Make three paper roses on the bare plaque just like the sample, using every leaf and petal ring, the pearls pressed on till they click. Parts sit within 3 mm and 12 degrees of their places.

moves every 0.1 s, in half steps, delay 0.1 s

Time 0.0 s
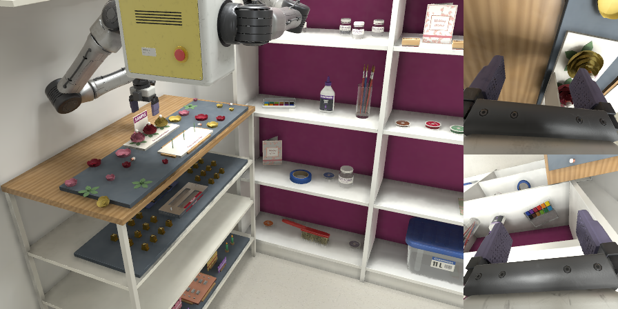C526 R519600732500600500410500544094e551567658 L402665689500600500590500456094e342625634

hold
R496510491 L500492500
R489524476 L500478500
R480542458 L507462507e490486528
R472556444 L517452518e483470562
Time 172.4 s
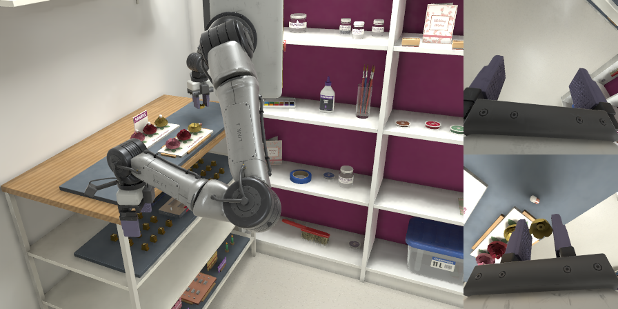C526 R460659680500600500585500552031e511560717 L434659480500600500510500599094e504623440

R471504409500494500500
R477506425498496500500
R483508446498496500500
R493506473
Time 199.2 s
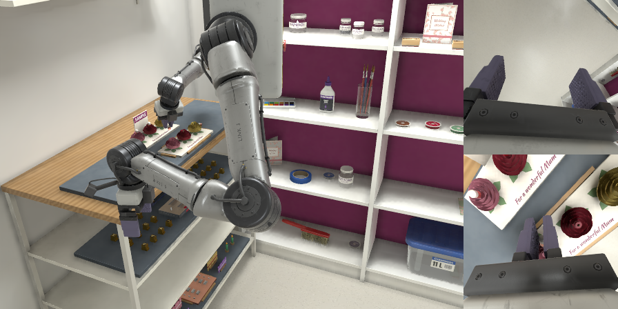C526 R434659644468581549584501554011e476606698 L434659480500600500510500599094e504623440

R541490548552446547500
R540490546545446551500
R542490544539446554500
R544492543531444555500
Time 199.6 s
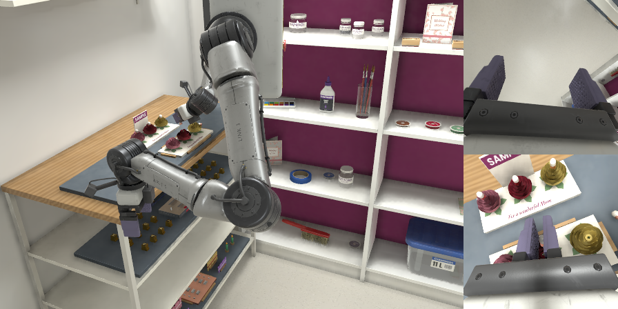C526 R441658653431550553561500579011e485603703 L434659480500600500510500599094e504623440

R548494541523440554500
R545500535516446544500
R538508526509456531500e523478512
R521510514504474517500
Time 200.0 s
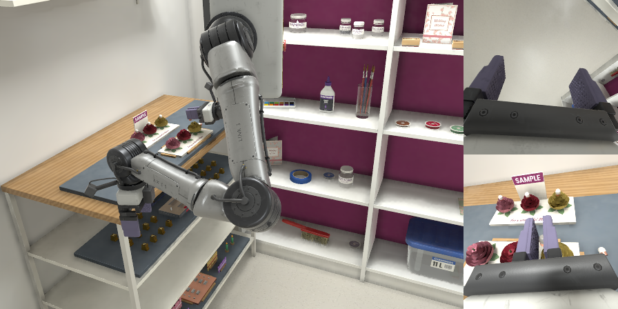C526 R452657662403509521521500598011e498594709 L434660480500600500510500599094e504623440

R508506505501488506500
R500500500
hold
hold
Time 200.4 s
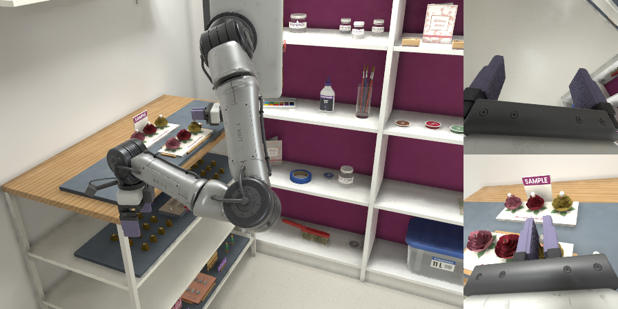C526 R454658663401504513513500599011e498593710 L434659480500600500510500599094e504623440

hold
R498504502
R498508502500500502500
R498512500
R500512500
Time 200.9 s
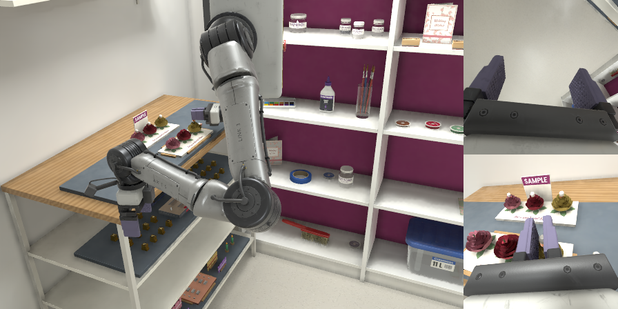C526 R454659664401504513513500599011e497595709 L434659480500600500510500599094e504623440

R500512500
R500510500
R500508500
R500504500
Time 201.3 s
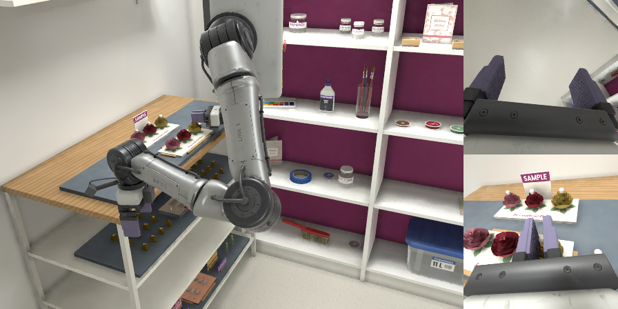C526 R454661663401503513513500599011e497596708 L434659480500600500510500599094e504623440

R500500500
hold
R500500500500500500510
R500500500500500500509
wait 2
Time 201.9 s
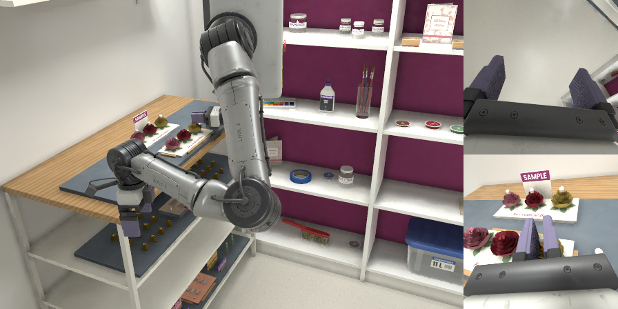C526 R454662663401504513513500599011e497596708 L434659480500600500510500599094e504623440

hold
hold
hold
R500494500
R500488500
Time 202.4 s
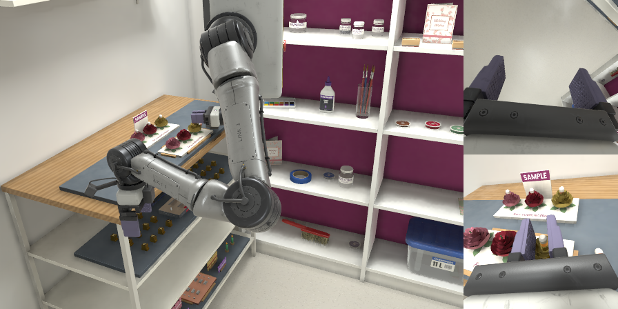C526 R454662663401504513513500599020e497596709 L434659480500600500510500599094e504623440

R494488501
R490490501
R490494501
hold
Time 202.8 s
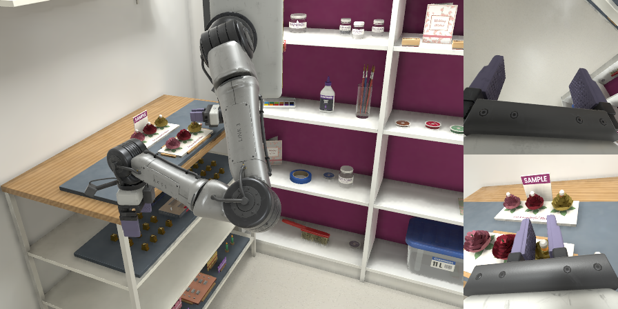C526 R452659664401504513513500599020e497594709 L434659480500600500510500599094e504623440

hold
R502500500500500500480
hold
hold
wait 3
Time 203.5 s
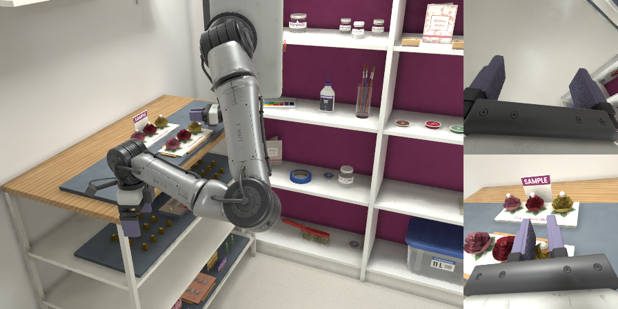C526 R452659664401504513513500599020e497594709 L434659480500600500510500599094e504623440

hold
hold
hold
R500506500
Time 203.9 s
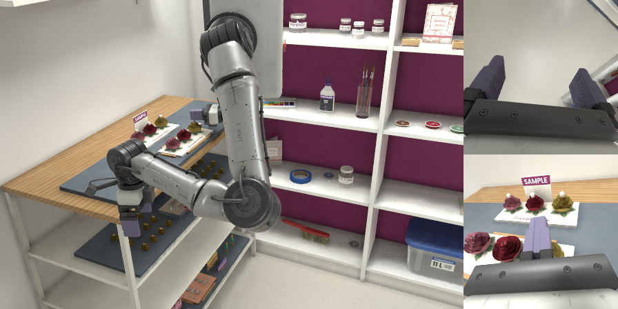C526 R452659664401504513513500599000e497594709 L434659480500600500510500599094e504623440

R500512500
R502512498
R504514498
R506516499
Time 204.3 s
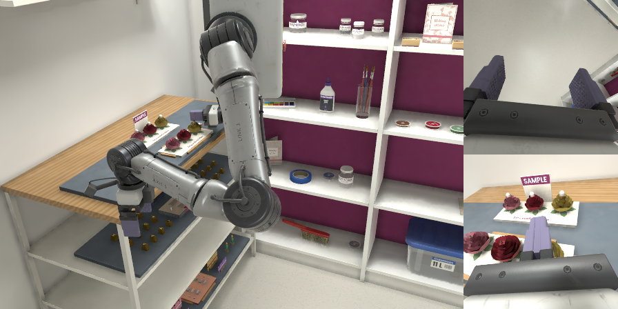C526 R452660664401503513513500599000e497596709 L434659480500600500510500599094e504623440

R508518497
hold
hold
hold
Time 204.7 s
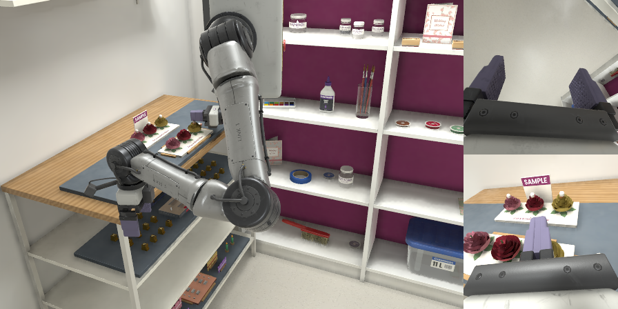C526 R452660664401501513513500599000e497596708 L433660481500600500510500599094e504623440

R506498499
R508480501499504492523
R512474517497520488500
R516482540496540481500e507480509
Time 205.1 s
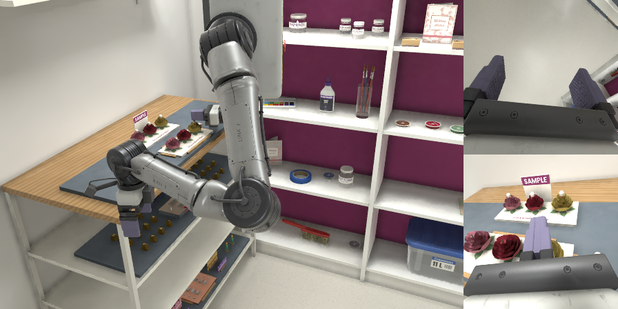C526 R454658664401504515515501599000e499593710 L434660480500600500510500599094e504623440

R524494559490560475500
R533502570487574471500
R541506574481582470500
R545506575477584472500
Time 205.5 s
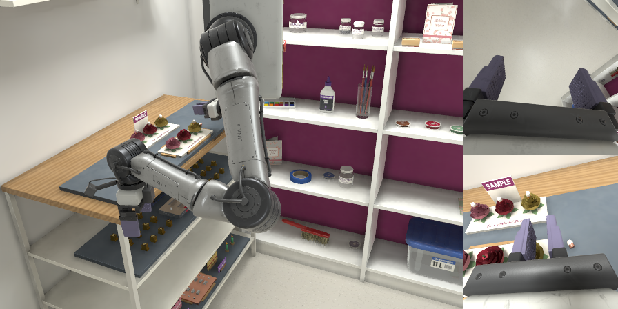C526 R459657676420524554556501583023e501590711 L434659480500600500510500599094e504623440

R545506575472584475500
R545508573470584481500
R545508569467584485500
R546508565465584491500
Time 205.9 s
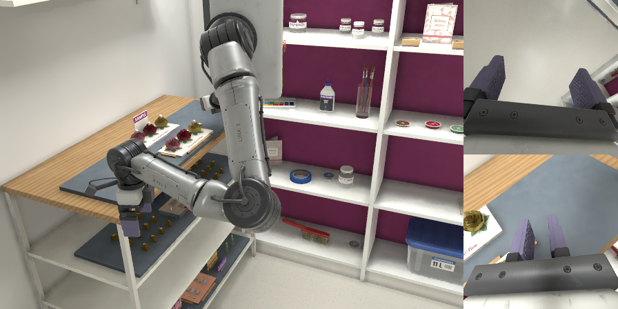C526 R469659691467548581593501537023e503583714 L434659480500600500510500599094e504623440

R546506563462584496500
R544508561462584500500
R543506556463584504500
R541506554465584511500
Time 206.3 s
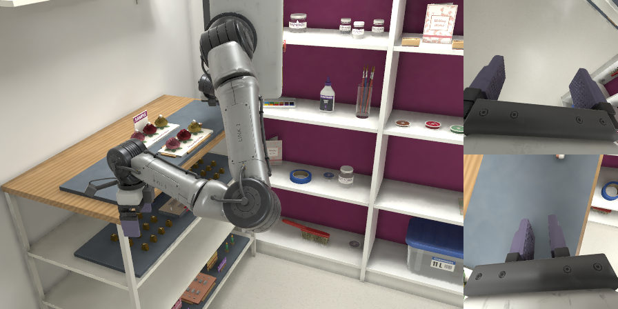C526 R478660704515569571598501478023e508569716 L434659480500600500510500599094e504623440

R539506554466584517500
R539506554470584521500
R535506554473584526500
R531506553477584528500e537454496
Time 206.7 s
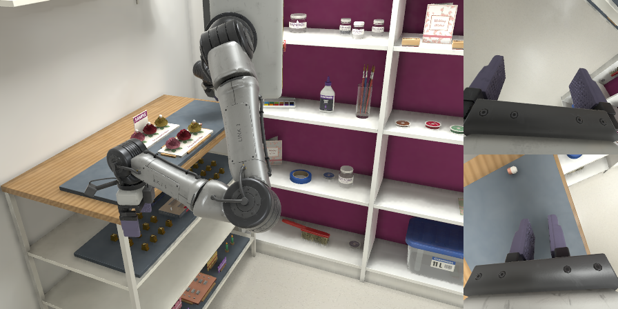C526 R485661715538585536568501427023e516556716 L434659480500600500510500599094e504623440

R529508553481584532500e537464494
R527512555487582535500
R527516557492582535500
R524522559498582536500
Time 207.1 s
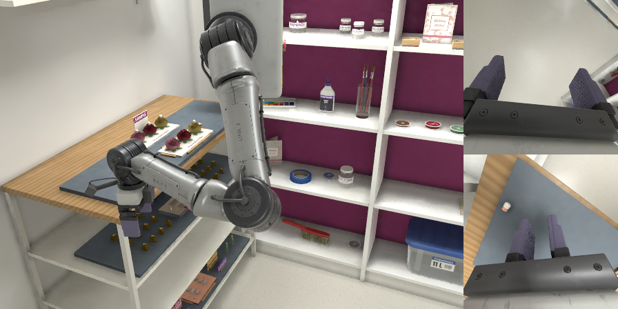C526 R491663727528596505514501401023e522550715 L434660480500600500510500599094e504623440

R523534556504580537500
R519546554507572533500
R512550537508554523500
R506546521507534513500
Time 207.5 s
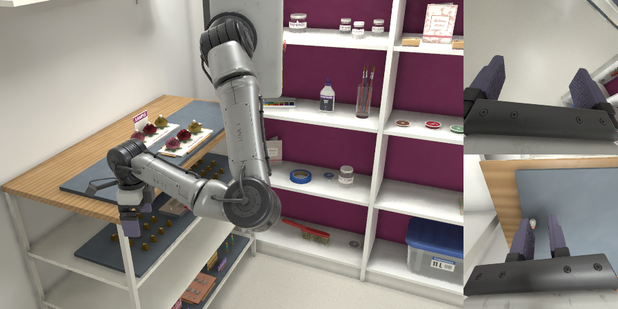C526 R496671738504600498461500408023e522553715 L434659480500600500510500599094e504623440

R503528506503516506500
hold
R500500500
hold
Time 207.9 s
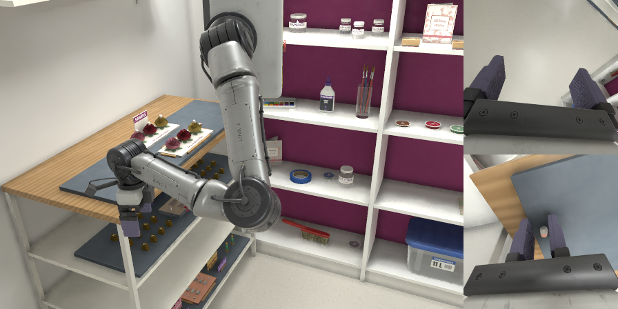C526 R496676740500600500451500413023e520555716 L434659480500600500510500599094e504623440

hold
hold
hold
R498502498
hold
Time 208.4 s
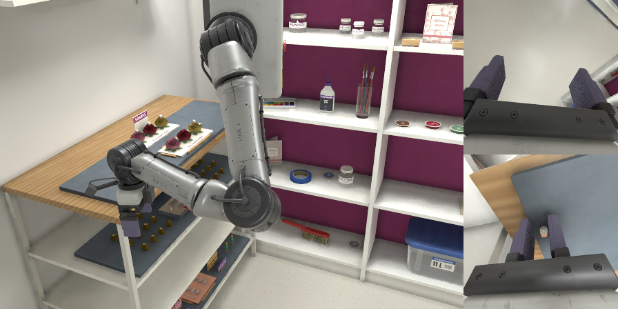C526 R496676740500600500451500413023e520555716 L434659480500600500510500599094e504623440

hold
hold
R500506498500512500500
R498514496500522500500
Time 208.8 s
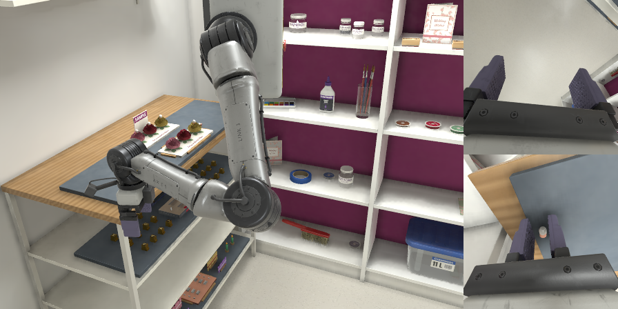C526 R496676740500600500449500414023e520555716 L434659480500600500510500599094e504623440

R498522496498518500500
R498524500500508500500
hold
R502506500500500500500
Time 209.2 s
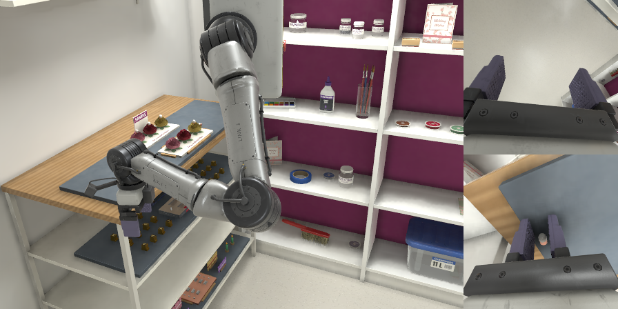C526 R496680739500600500442500418023e517559716 L434659480500600500510500599094e504623440

hold
R500500500500500500477
hold
hold
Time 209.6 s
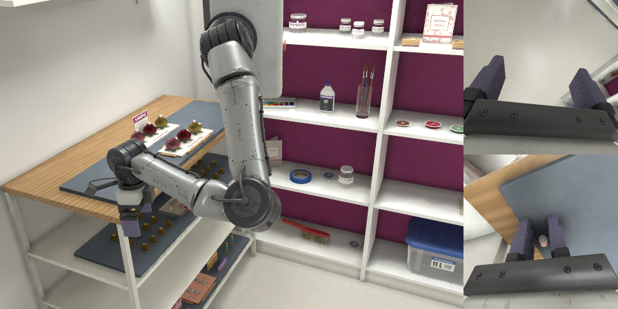C526 R496680739500600500442500419023e517559716 L434659480500600500510500599094e504623440

hold
hold
hold
hold
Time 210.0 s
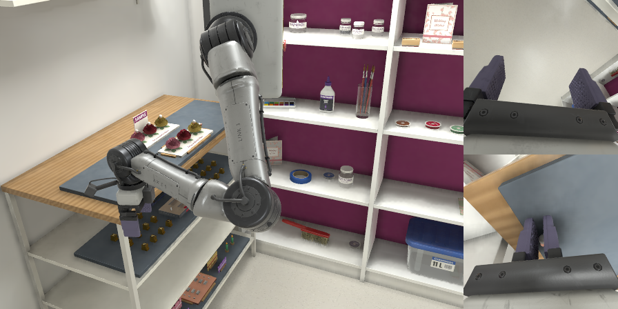C526 R496680739500600500442500419011e517559716 L434659480500600500510500599094e504623440

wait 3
R500480500
R500460500500498500500
R498442496500490500500
R493436485500476500500
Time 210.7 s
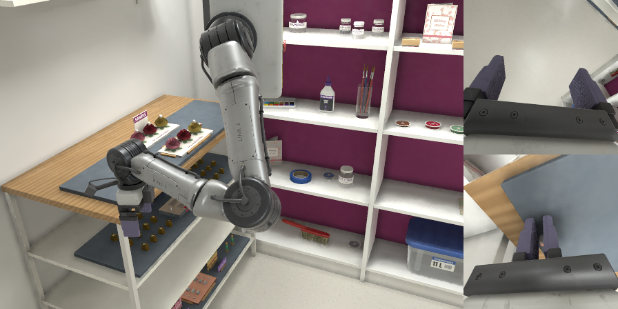C526 R496675739500600500443500418011e521553716 L434659480500600500510500599094e504623440

R482430462500452500500e539446488
R472430439498430500500e538448486
R462446420498412500500e525460488
R458466412498404498500e507478495
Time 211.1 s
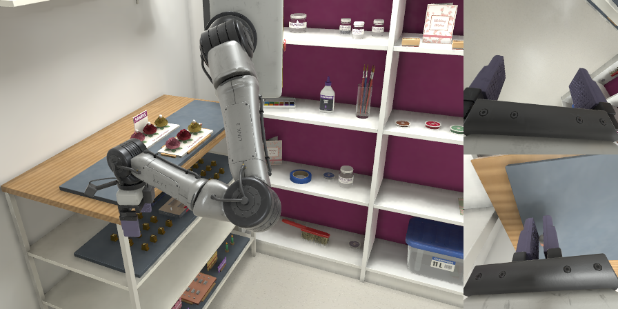C526 R492661730500600500478500402011e528543713 L434660480500600500510500599094e504623440

R457484407501404494500e494498501
R461494410503404486500
R462500416510408477500
R463500422519410470500
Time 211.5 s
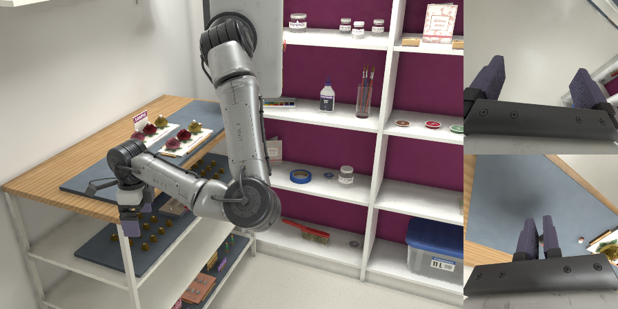C526 R483657712506600504545500411011e524544714 L434659480500600500510500599094e504623440

R465500426531414467500
R465498430539416470500
R462496434545418474500
R460496438550418481500
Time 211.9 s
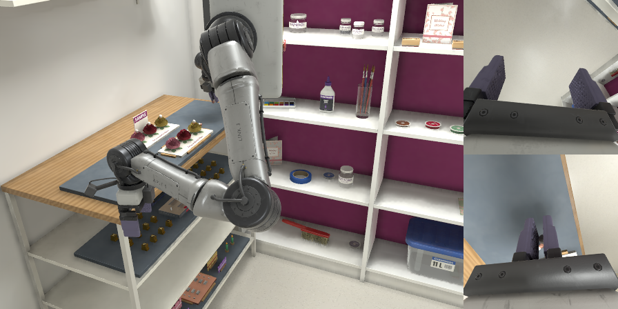C526 R476657697517593534589501454011e513560717 L434659480500600500510500599094e504623440

R458496436556418487500
R456494433559420496500
R454492433558420504500e440614472
R454492433555422511500e449602467
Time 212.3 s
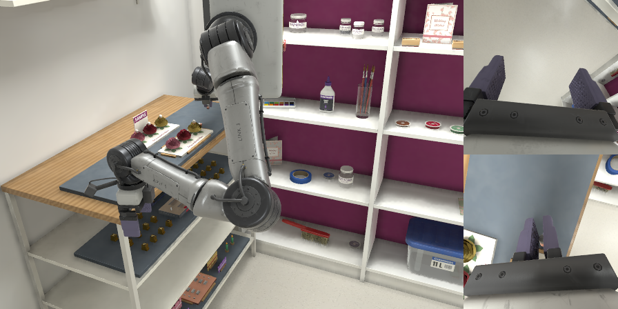C526 R467656683492571570599501510011e500584713 L434659480500600500510500599094e504623440

R460494442545434514500e489588469
R470496453533450515500e521568474
R478496462525458514500e520546480
R474496459525456516500e510536483
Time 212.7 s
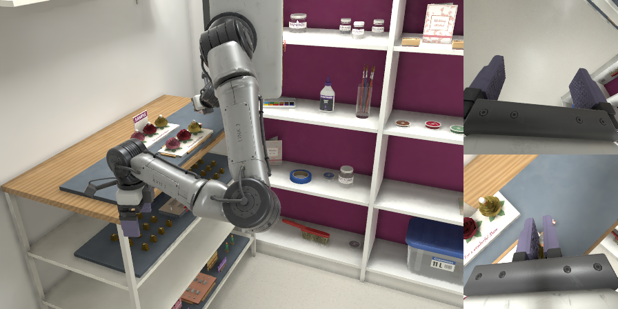C526 R459655672454547576586500551011e500598708 L434659480500600500510500599094e504623440

R461496442526440525500e518536482
R455498421529424533500e528534483
R454502411525416537500e517524488
R456508411519418534500e497514492
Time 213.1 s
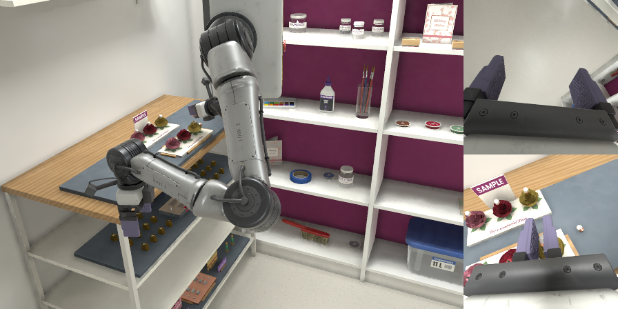C526 R452654659419522554555501583011e503605704 L434659480500600500510500599094e504623440

R465518428512432525500
R477526449506450517500
R489520473501472508500
hold
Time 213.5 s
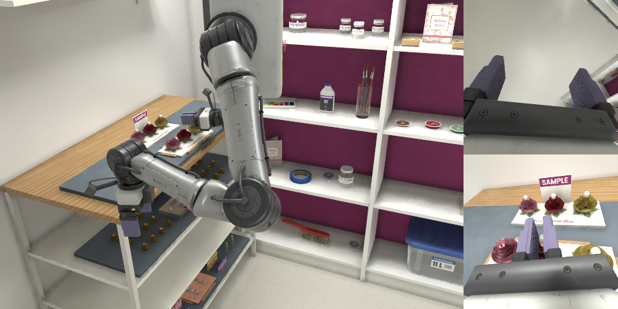C526 R446657646402505518518500598011e501607703 L434659480500600500510500599094e504623440

hold
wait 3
R500500502
hold
R500500502
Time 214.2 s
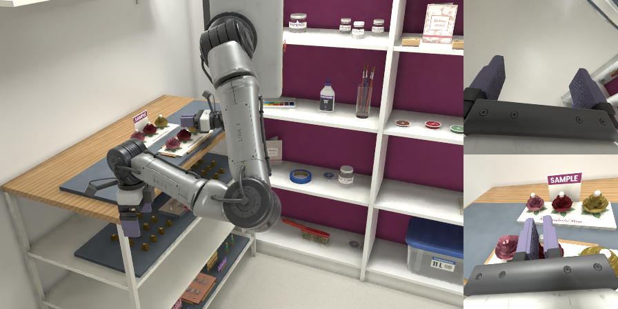C526 R445658645401504514514500599011e501607703 L434659480500600500510500599094e504623440

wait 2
R498504500
R498508500
R498510500
R500512500
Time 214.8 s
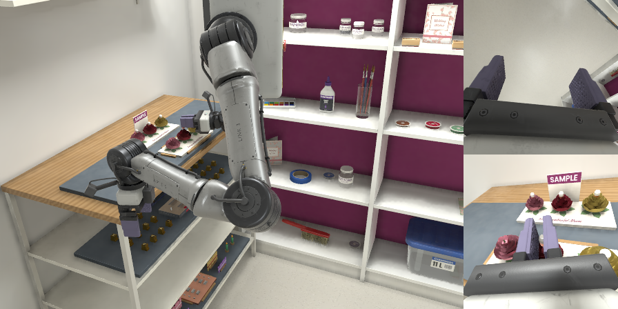C526 R445659645401504514514500599011e501608703 L434659480500600500510500599094e504623440

R500512500
R500512500
hold
hold
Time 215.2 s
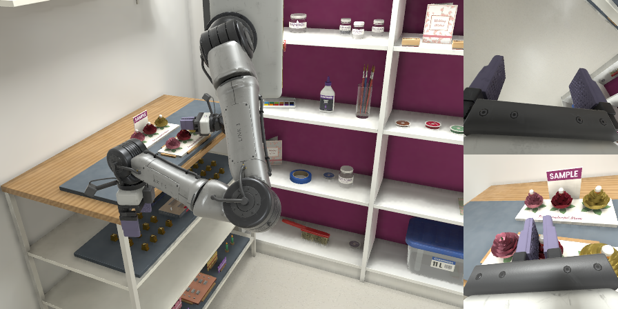C526 R445661645401504513514500599011e501609702 L434659480500600500510500599094e504623440

hold
R500500500500500500510
hold
hold
hold
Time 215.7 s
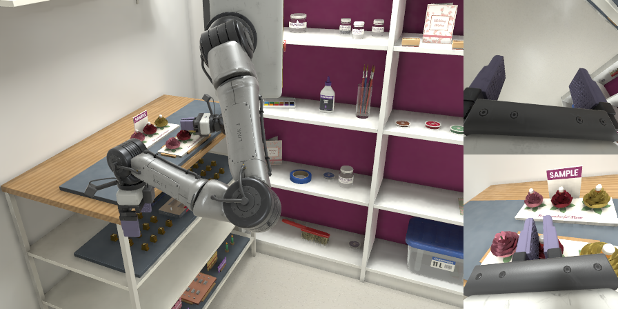C526 R445661645401504514514500599020e501609702 L434659480500600500510500599094e504623440

hold
R500494500
R500488500
R496488502
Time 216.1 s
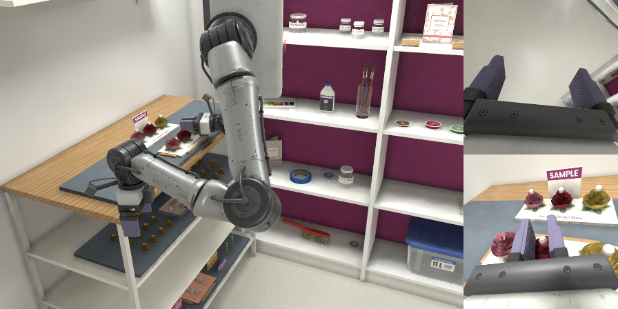C526 R445660645401504514514500599021e501608702 L434659480500600500510500599094e504623440

R490490501
hold
hold
hold
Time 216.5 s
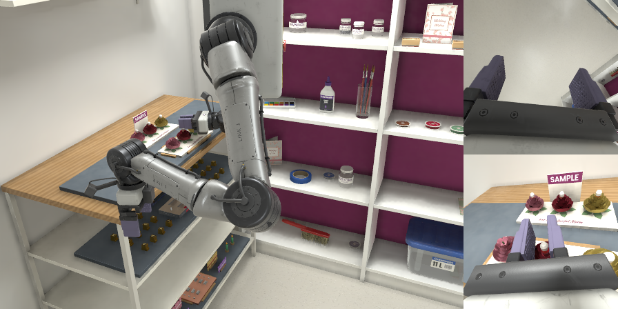C526 R443659645401504513513500599021e501607703 L434659480500600500510500599094e504623440

R500500502500500500479
hold
hold
hold
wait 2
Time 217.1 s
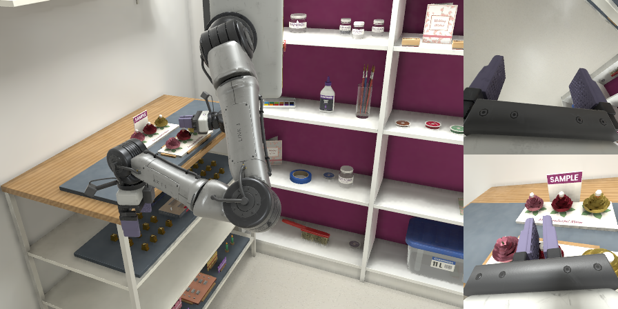C526 R443659645401504513513500599001e501607703 L434659480500600500510500599094e504623440

hold
hold
R500502498
R500508498
R502512500
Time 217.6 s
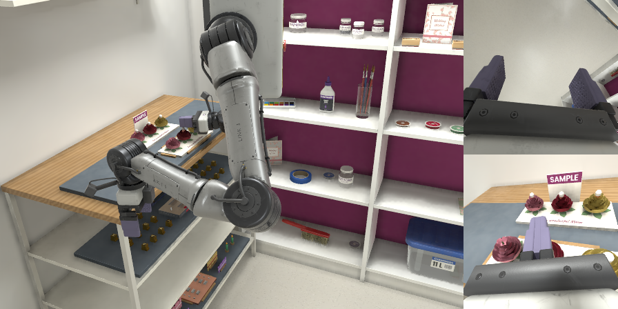C526 R443659645401504513513500599000e501608703 L434659480500600500510500599094e504623440

R504512500
R508516501
R508518499
R510520497
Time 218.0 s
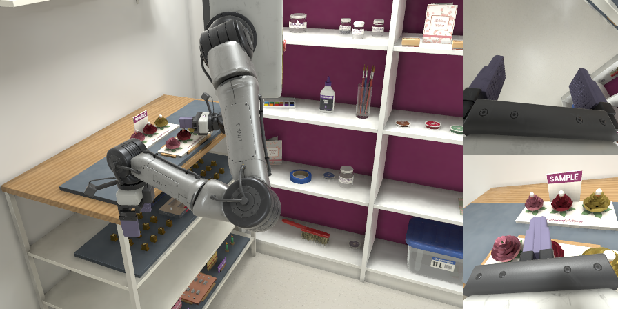C526 R444660646401502514514501599000e501608702 L433660481500600500510500599094e504623440

R508518497
hold
hold
R508490497
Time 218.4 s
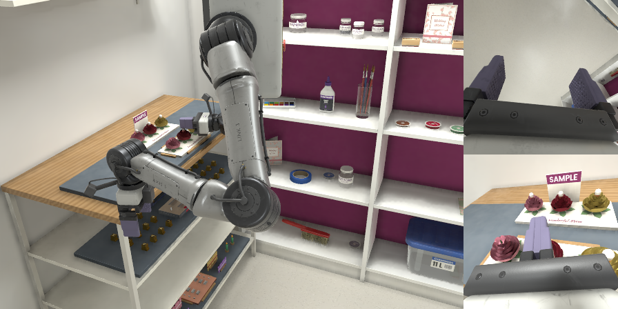C526 R444660646401501514514501599000e501609702 L433660481500600500510500599094e504623440

R508466501499500490523
R506464523497498472500
R505482553495498447500
R509502575491496425500
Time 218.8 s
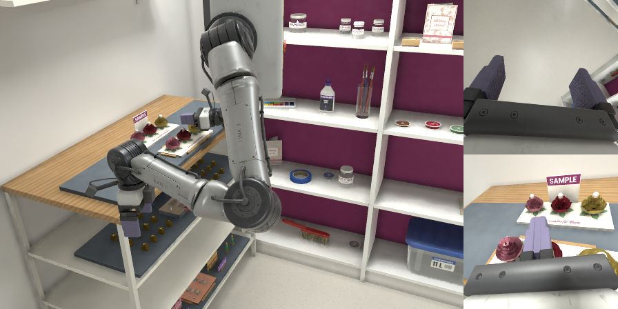C526 R445656648402516513513500599006e504597709 L434659480500600500510500599094e504623440

R516512582490496415500
R517512574492496423500
R516510564493498433500
R517512556492498439500
